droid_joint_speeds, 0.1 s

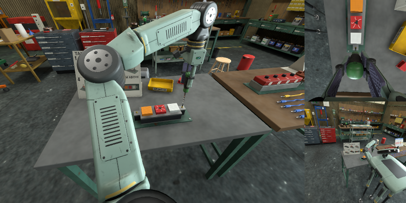R joints -21 121 80 80 60 104 -160, 692 -225 219, -2 0 -100, 100 7 -2, 31. Torso joints 617. Base. Head -7 40. Camera 240 -10 496, 76 -9 -64, -11 -99 0

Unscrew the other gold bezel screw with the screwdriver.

[0.00, 0.00, 0.00, 0.00, 0.00, 0.00, 0.00, 0.78, 0.000, 0.000, 0.000, 0.00, 0.00, 0.00]
